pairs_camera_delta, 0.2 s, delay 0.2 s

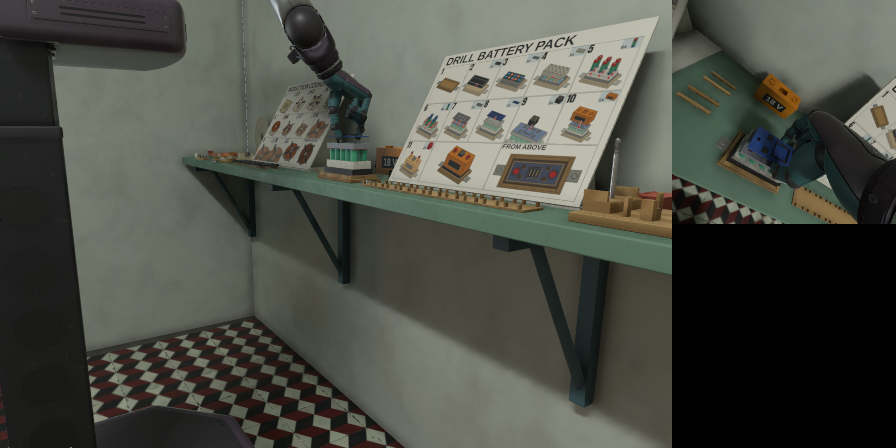R 28 -200 1036, 0 98 19, 85 -10 51, 21, tips 15 22 124, 15 72 125, 6 45 63, -10 43 56, -22 42 51. Base. Camera 907, 0 -98 -19

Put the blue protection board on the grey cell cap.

position x=-1 y=+4 z=+1 rotation rx=-0.1 ry=+0.0 rz=+0.0 grip=-15 thumb thumb_x=+1 thumb_y=+13 thumb_z=-3 index index_x=+1 index_y=-12 index_z=-3 middle middle_x=+0 middle_y=+0 middle_z=+0 ring ring_x=+0 ring_y=+0 ring_z=+0 little little_x=+0 little_y=+0 little_z=+0 | base forward=+0 left=+0 turn_left=+0.0
